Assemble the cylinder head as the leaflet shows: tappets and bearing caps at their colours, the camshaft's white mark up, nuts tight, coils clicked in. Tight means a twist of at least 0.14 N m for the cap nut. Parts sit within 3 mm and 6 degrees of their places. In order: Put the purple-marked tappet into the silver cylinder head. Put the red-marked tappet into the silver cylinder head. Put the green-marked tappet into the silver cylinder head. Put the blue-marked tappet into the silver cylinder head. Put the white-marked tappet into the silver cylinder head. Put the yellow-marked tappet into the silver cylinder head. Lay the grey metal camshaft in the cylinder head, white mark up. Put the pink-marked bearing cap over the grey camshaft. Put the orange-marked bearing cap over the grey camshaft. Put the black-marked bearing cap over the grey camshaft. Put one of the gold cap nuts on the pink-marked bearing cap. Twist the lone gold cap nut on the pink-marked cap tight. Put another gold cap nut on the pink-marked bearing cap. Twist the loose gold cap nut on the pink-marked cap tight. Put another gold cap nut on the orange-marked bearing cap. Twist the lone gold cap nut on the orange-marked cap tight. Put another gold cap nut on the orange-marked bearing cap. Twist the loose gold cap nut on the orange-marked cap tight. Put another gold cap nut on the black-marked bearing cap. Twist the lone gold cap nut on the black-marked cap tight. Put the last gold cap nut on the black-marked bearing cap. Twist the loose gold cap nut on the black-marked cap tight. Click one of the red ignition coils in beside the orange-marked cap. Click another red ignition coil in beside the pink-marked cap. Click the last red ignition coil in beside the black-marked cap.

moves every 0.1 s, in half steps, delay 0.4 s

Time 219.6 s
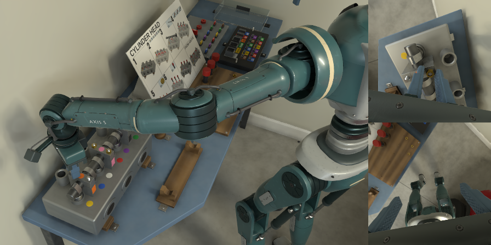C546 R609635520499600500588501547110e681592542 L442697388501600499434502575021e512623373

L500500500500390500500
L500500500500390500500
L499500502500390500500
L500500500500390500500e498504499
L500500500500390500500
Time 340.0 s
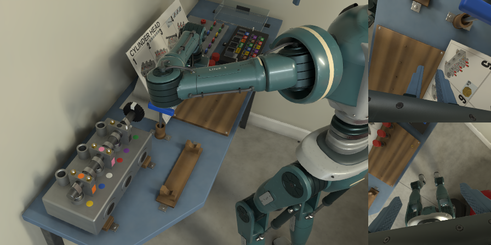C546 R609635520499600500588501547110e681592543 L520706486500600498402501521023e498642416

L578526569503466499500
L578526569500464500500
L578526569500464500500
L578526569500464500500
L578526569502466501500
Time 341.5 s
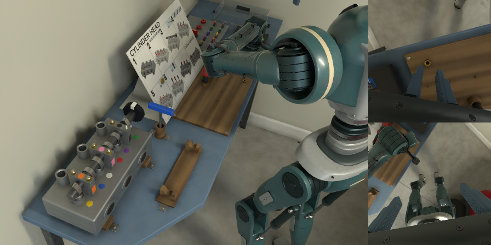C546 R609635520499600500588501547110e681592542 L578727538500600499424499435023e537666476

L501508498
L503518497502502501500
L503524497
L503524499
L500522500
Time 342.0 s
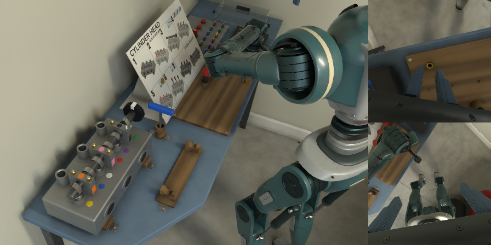C546 R609635520499600500588501547110e681592542 L578729538500600499425499434023e539666476

L500518500
L500510500
hold
hold
L500500500500500500477
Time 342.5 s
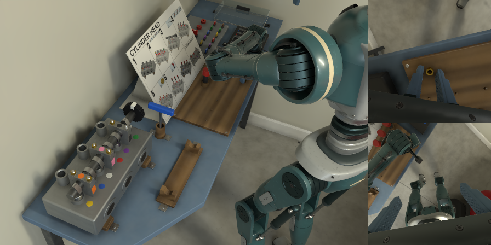C546 R609635520499600500588501547110e681592542 L579735538500600499424499435023e540669475

hold
hold
hold
hold
hold
L497486497500498500500
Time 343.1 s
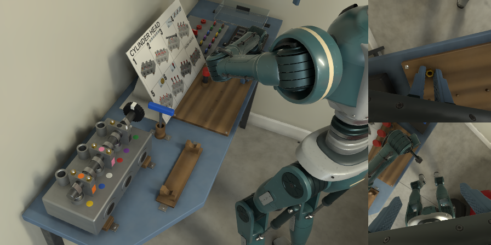C546 R609635520499600500588501547110e681592542 L579736538500600499424499435013e540669475

L491474490500494500500
L473468474500484500500
L454472455500472500500
L444474443500464500500e436498446
L442476440498464499500e439494443
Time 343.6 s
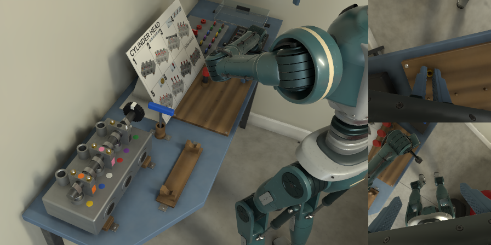C546 R609635520499600499588501547110e681592542 L578734537500600500425499434012e540669475

L442476442498462499500
L440476439498462499500
L440476439500462500500
L440476439500462500500
L442478440498462499500
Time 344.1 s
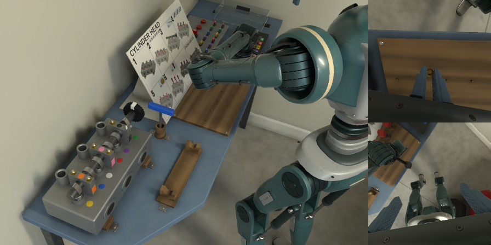C546 R609635520499600499588501547110e681592542 L566727524500600500446500416012e526668464

L442476442498464499500
L440476441499464502500e462476432
L440476441499462502500e463472430
L442476440500462500500e468470428
L442476442498462499500
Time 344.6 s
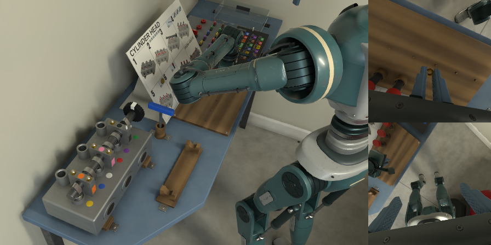C546 R609635520499600499588501547110e681592543 L550720508500600499479499402012e513667445

L440476441498464499500
L440476439500464500500
L440476439500462500500
L442476440500462500500
L442476442500462500500
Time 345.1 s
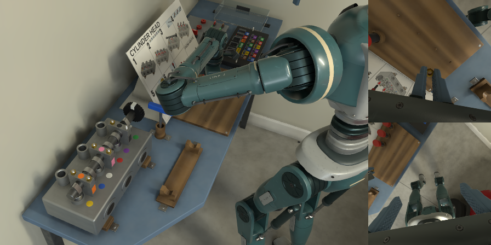C546 R609635520499600499588501547110e681592542 L534714493500600499514499401012e504660426

L440476441500464500500
L440476441498464499500
L440474439498462499500
L442476442500462500500
L442476442500462500500
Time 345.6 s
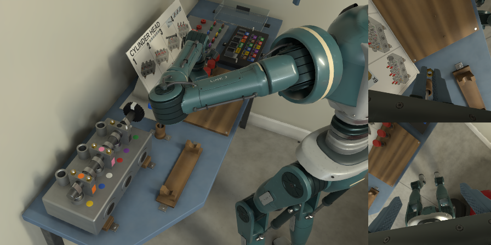C546 R609635520499600499588501547110e681592543 L519707477500600499547499412012e501648406

L440476441500462500500
L440476439500464500500
L442476440500464500500
L440474439499462502500
L440476441499462502500
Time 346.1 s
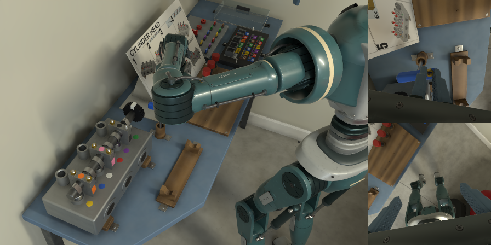C546 R609635520499600499588501547110e681592543 L503701461501600499574499433012e503630390

L442476442500464500500e522468474
L442476442500462500500
L440476439500462500500
L445482443498464499500
L451488452498468499500
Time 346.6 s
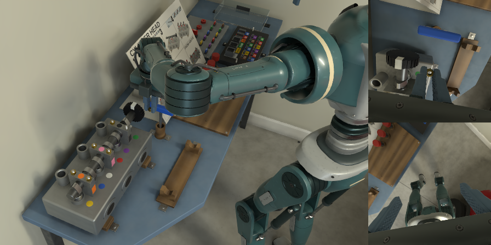C546 R609635520499600499588501547110e681592542 L487694445501600498593499463012e509614379

L469502468500478500500
L486516485499490502500
L498514495
L500506500500500500500
hold
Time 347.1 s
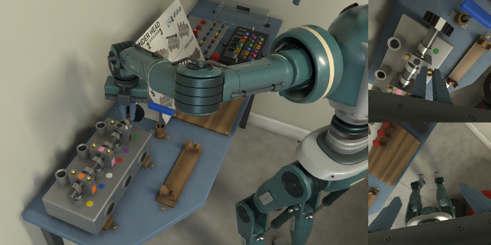C546 R609635520499600499588501547110e681592543 L473689431501600498600498494012e513609375

hold
L499512502500492500500
L499522502502486501500
L499524502
L500520500500496500500
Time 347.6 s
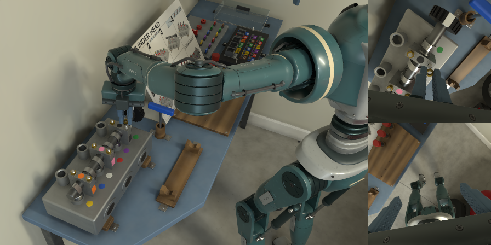C546 R609635520499600499588501547110e681592543 L472692430501600498600499496012e513609375

L500516500
L500516500500506500500
L499510502500544500500
L500510500500586500500
L500510500500608500500
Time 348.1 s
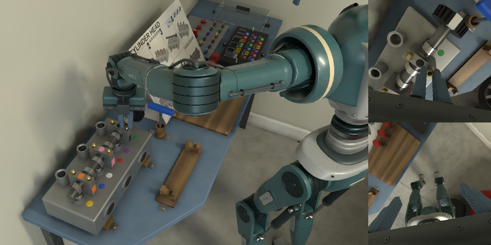C546 R609635520499600500588501547110e681592543 L472696430501600499600499503012e512610376

L500510500500612500500
L500510500500612500500
L500510500500612500500
L500510500500610500500
L500510500498612499500
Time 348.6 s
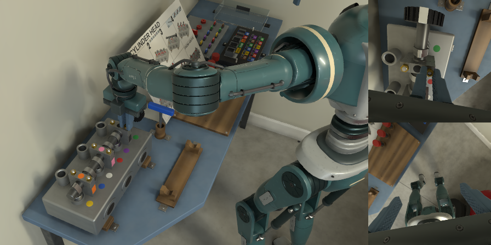C546 R610635520499600500588501547110e681592543 L472697430501600499584499446012e512610376

L500510500498612499500
L500510500500612500500
L500510500500612500500e498514499
L500510500498612499500
L500510500500610500500
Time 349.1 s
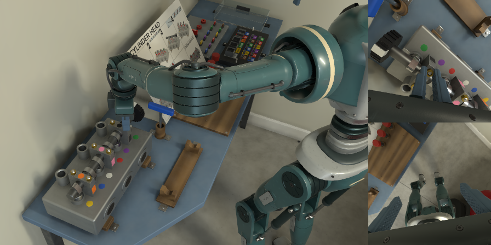C546 R610635520499600499588501547110e681592543 L472697430501600499499499400012e512611376

L500510500500612500500
L500510500498612499500
L500508500498612499500
L500508500500612500500
L500508500500612500500
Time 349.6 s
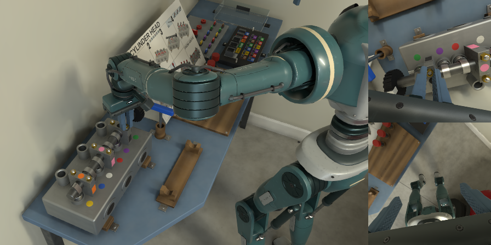C546 R610635520499600499588501547110e681592542 L472697430501600500415501447012e512612375

L500508500500612500500
L498508499500612500500
L498508499500612500500
L498508499500612500500
L498508499499612502500
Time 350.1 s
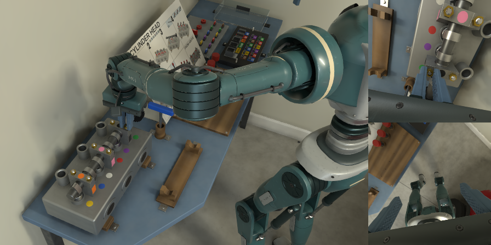C546 R609635520499600500588501547110e681592542 L472697430501600499410502544012e512612375

L498508499499610502500
L498508499500612500500
L498508499500604500500
L498508499500568500500
hold
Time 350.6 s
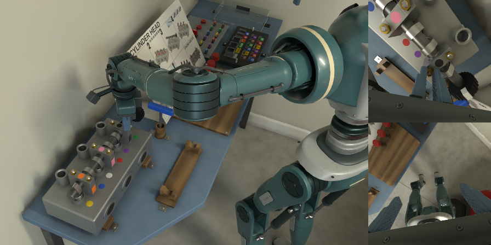C546 R610635520499600500588501547110e681592542 L472697430501600499489501599012e512613375

hold
hold
L498508499500502500510
L498508499500502500509
hold
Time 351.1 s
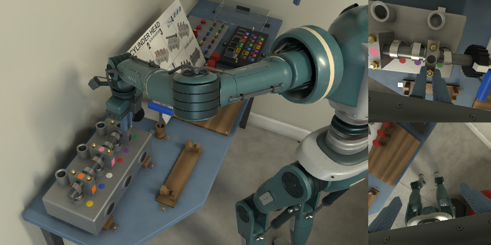C546 R610635520499600500588501547110e681592542 L472697430501600499547500588012e512613375

hold
L502498501
L500496500
L500496500500476500500e501506496
L500498500500432500500
L499500502500402500500
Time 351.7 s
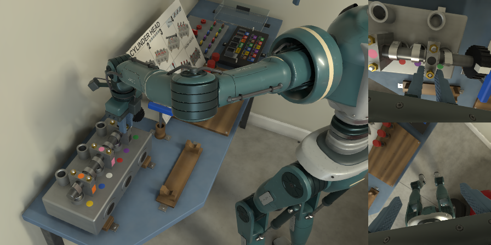C546 R609635520499600499588501547110e681592542 L472698430502600499548500588021e512613375

L500500500500392500500
L500500500500390500500
L500500500500390500500
L500500500500390500500
L500500500500390500500
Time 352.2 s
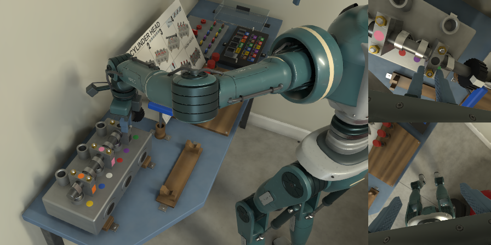C546 R609635520499600500588501547110e681592542 L472698430501600499508501600021e512613375

L500500500500390500500
L500502500500390500500
L500500500501390498500
L500500500501392498500
L500500500500390500500e501504498
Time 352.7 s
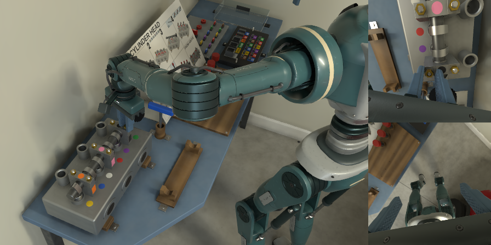C546 R609635520499600500588501547110e681592543 L472698430501600499420501560021e512612375

L500500500500390500500
L500500500500390500500
L500500500500390500500
L500500500500390500500
L500500500501392498500
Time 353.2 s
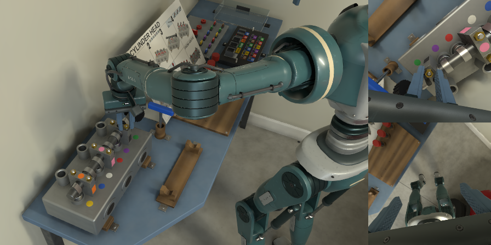C546 R609635520499600499588501547110e681592542 L472698430501600499407501464021e512612375

L500500500501390498500
L500500500500390500500
L500500500500390500500
L500500500500390500500
L500500500500390500500
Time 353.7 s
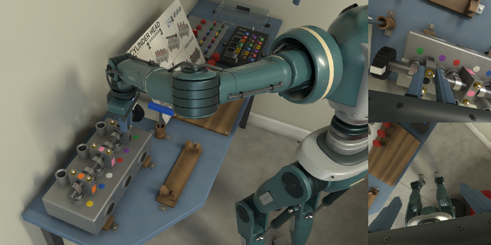C546 R609635520499600500588501547110e681592542 L472698430501600499480499402021e512611376

L500500500500390500500
L500500500500390500500e501502498
L500500500500390500500
L500500500500414500500
L500500500500456500500
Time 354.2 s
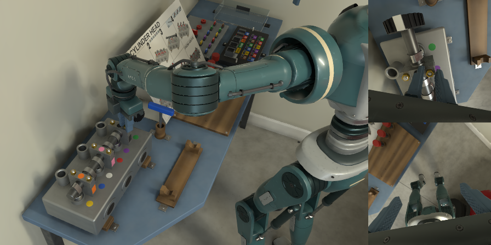C546 R609635520499600500588501547110e681592542 L472698430501600499572498431021e512610376

hold
hold
L500500500500502500479
hold
hold
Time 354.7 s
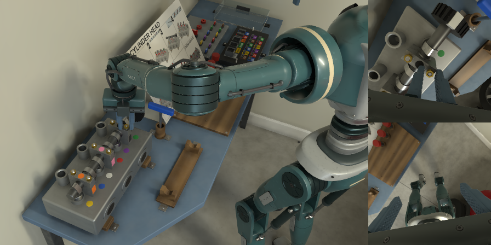C546 R609635520499600500588501547110e681592542 L472698430501600499600499503021e512610376

hold
hold
hold
L500500500500524500500
L500500500500566500500
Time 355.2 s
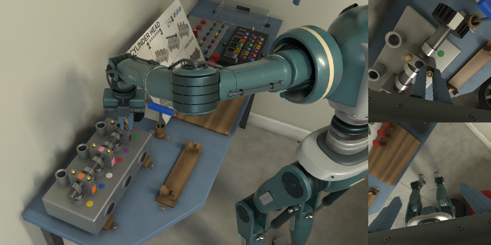C546 R609635520499600499588501547110e681592542 L472698430501600499600499503012e512610376

L500500500500598500500
L498500499500608500500
L498500499500610500500
L498500499500610500500
L498500499500610500500
L498500499500610500500
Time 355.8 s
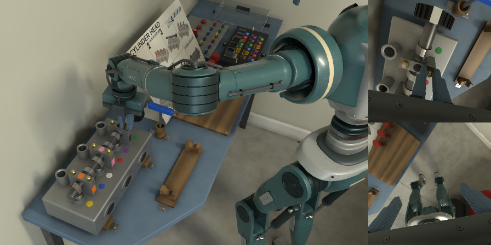C546 R609635520499600500588501547110e681592542 L472698430502600499593498462012e512610376

L498500499502610501500
L498500499502610501500
L498500499500610500500
L497500501499612502500
L497500501501610503500e501508496
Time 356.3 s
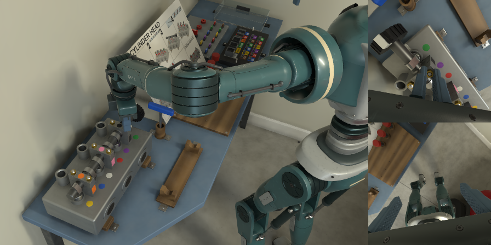C546 R609635520499600500588501547110e681592542 L472698430502600499518498402012e512611376

L497500501500610500500
L498500499500610500500
L500500500502610501500
L499500502502608501500
L499500502500610500500
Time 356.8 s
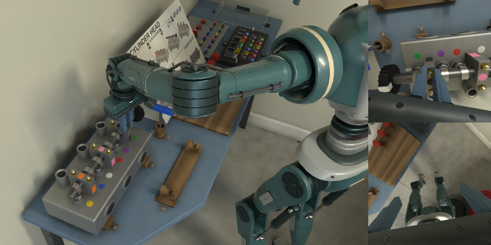C546 R609635520499600499588501547110e681592542 L472698430502600499426500433012e512612375

L499500502500612500500
L500500500502610501500
L500500500502610501500
L500500500500610500500
L500500500500610500500
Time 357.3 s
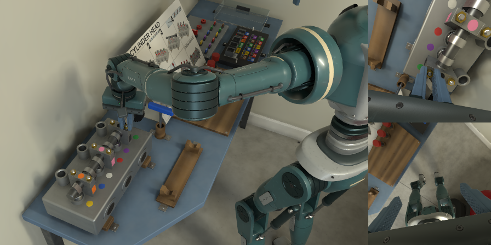C546 R609635520499600500588501547110e681592542 L472698430502600499404502527012e512613375

L500500500500610500500
L500500500500610500500
L500500500502610501500
L500498500502586501500
L500498500500544500500
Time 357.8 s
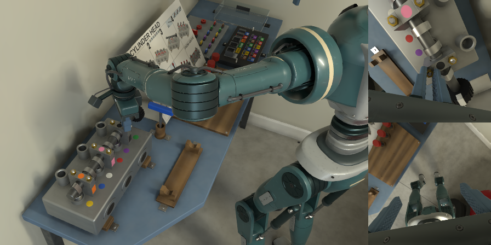C546 R609635520499600500588501547110e681592542 L472698430502600499471502596012e512613375

hold
hold
hold
hold
hold
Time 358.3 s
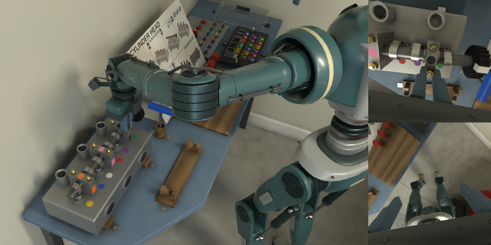C546 R609635520499600499588501547110e681592542 L472698430502600499548500588012e512613375

L500496500
hold
hold
L500496500500500500510
L500496500500500500509
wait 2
L500502500500476500500e501506496
L500502500500432500500
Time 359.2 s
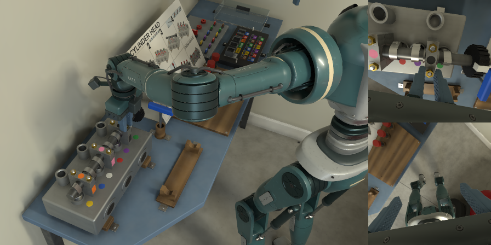C546 R609635520499600500588501547110e681592542 L472697430501600499548500587021e512613375

L500500500500402500500
L500500500500392500500
L500500500500390500500
L500500500500390500500
L500500500500390500500
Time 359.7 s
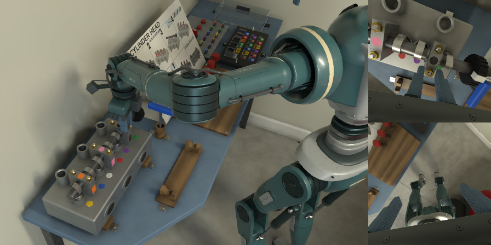C546 R609635520499600500588501547110e681592542 L472697430501600499519501598021e512613375

L500500500500390500500
L500500500500392500500
L500500500500392500500
L500500500500390500500
L500500500501390498500e501504496
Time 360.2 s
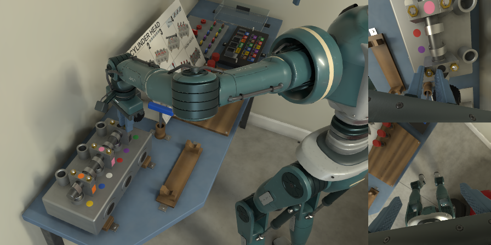C546 R609635520499600500588501547110e681592542 L472697430501600499427502568021e512612375

L500500500501390498500
L500500500500390500500
L500500500500390500500
L500500500500390500500
L500500500500390500500
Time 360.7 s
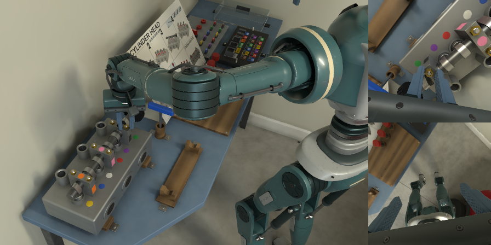C546 R609635520499600500588501547110e681592542 L472697430502600499403501475021e512612375

L500500500500390500500
L500500500500390500500
L500500500500390500500
L500500500500390500500
L500500500500392500500
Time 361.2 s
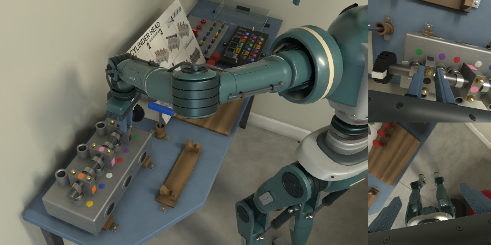C546 R609635520499600500588501547110e681592542 L472697430501600499470499405021e512611375

L500500500500390500500
L500500500500390500500e501502498
L500500500502390501500
L499500502502390501500
L500500500500414500500
